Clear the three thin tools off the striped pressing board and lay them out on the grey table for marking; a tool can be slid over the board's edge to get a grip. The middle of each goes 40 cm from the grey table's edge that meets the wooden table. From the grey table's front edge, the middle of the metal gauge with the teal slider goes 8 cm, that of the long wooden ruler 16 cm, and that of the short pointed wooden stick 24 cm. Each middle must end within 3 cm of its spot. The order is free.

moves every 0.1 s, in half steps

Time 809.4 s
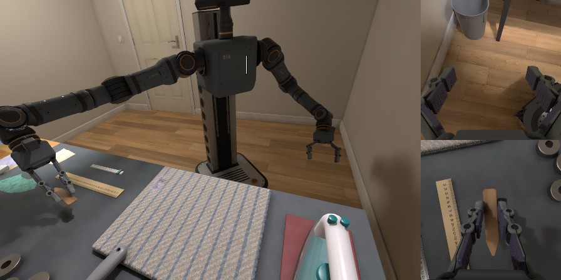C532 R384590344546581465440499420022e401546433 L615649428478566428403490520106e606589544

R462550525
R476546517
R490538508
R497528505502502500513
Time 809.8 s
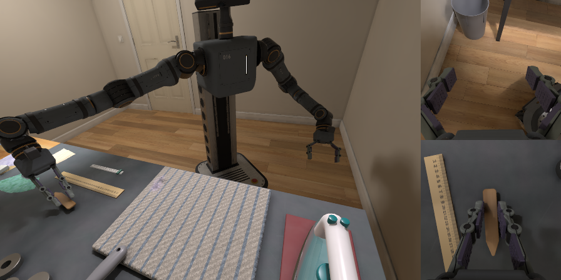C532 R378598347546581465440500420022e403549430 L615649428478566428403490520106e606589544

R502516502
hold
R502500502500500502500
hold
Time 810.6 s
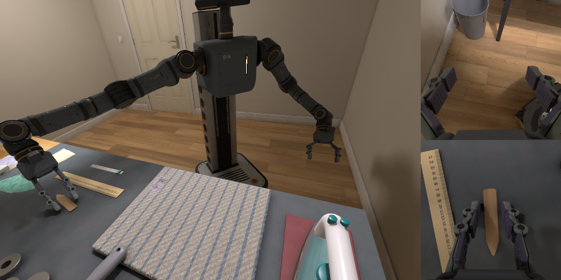C532 R378600348546582465440500420036e403550430 L615649428478566428403490520106e606589544

R527434481500500500540
R545424471500500500540
R558424459500500500540
R565434455500500500537
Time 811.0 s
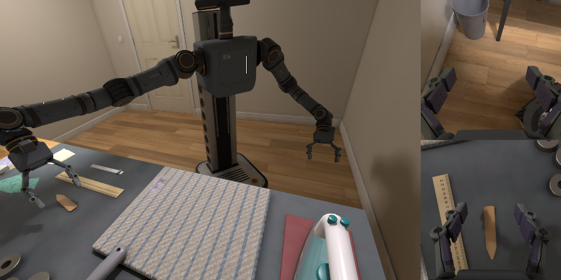C532 R384588343546582466440500420083e403548430 L615649428479566428403490520106e606589544

R560446458
R550460466
R531476480
hold
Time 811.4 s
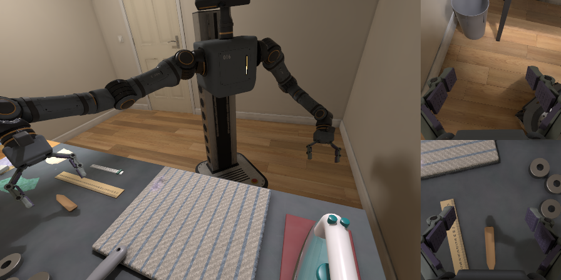C532 R393581336546582466440500420106e407549425 L615649428478566428403490520106e606589544

R504494499498500500500
hold
hold
hold
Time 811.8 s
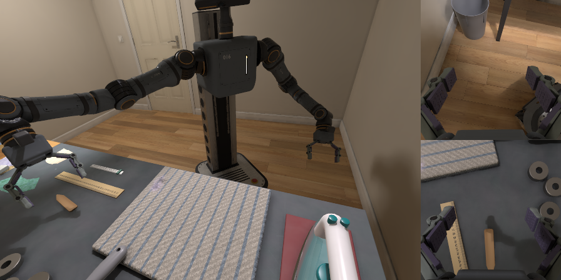C532 R394580335546582465440500420106e407549425 L615649428478566428403490520106e606589544

hold
hold
hold
hold
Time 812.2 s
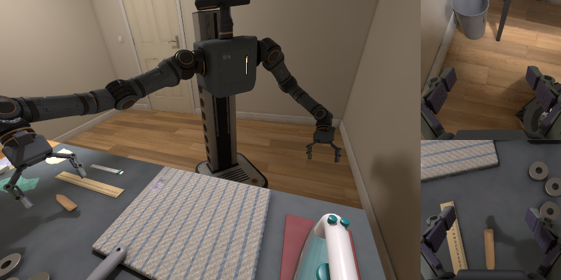C532 R394580335546582465440500420106e407549425 L615649428478566428403490520106e606589544

hold
hold
hold
hold
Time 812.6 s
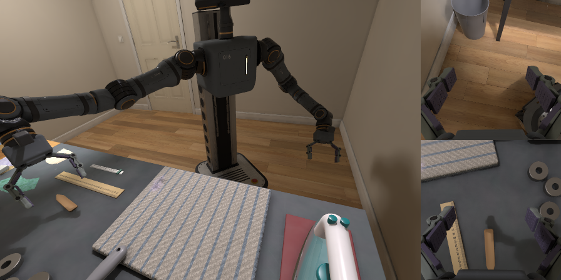C532 R394580335546582465440500420106e407549425 L615649428478566428403490520106e606589544

done
